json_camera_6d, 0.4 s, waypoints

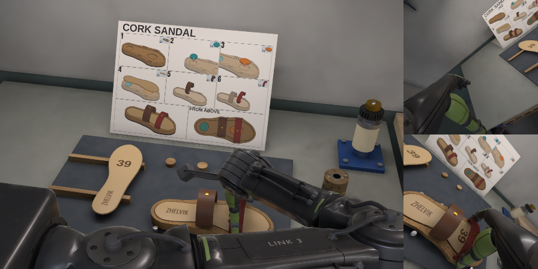R 76 162 1027, 3 81 59, 17 -58 80, 93, tips 14 -9 124, 23 99 126, 6 99 126, -10 43 56, -22 42 51. L -585 -48 938, -1 81 59, -16 58 -80, 96, tips 15 12 123, 21 -106 124, 4 -106 125, -13 -107 122, -28 -104 102. Base. Camera 790, 1 -81 -59
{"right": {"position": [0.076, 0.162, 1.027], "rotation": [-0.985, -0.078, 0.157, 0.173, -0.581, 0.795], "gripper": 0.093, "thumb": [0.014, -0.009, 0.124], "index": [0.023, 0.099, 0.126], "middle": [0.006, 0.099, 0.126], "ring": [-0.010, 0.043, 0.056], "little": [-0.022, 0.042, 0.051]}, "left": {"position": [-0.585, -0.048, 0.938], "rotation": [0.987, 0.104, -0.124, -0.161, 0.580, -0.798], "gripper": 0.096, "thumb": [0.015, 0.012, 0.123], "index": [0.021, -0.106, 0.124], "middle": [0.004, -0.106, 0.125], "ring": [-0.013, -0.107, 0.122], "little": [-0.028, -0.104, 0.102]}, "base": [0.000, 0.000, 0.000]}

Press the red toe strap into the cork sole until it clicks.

{"right": {"position": [0.075, 0.176, 1.035], "rotation": [-0.985, -0.077, 0.157, 0.173, -0.578, 0.798], "gripper": 0.078, "thumb": [0.016, 0.041, 0.124], "index": [0.022, 0.077, 0.128], "middle": [0.007, 0.079, 0.125], "ring": [-0.010, 0.043, 0.056], "little": [-0.022, 0.042, 0.052]}, "left": {"position": [-0.586, -0.048, 0.938], "rotation": [0.987, 0.104, -0.124, -0.161, 0.581, -0.798], "gripper": 0.096, "thumb": [0.015, 0.012, 0.123], "index": [0.021, -0.106, 0.124], "middle": [0.004, -0.106, 0.125], "ring": [-0.013, -0.107, 0.122], "little": [-0.028, -0.104, 0.102]}, "base": [0.000, 0.000, 0.000]}
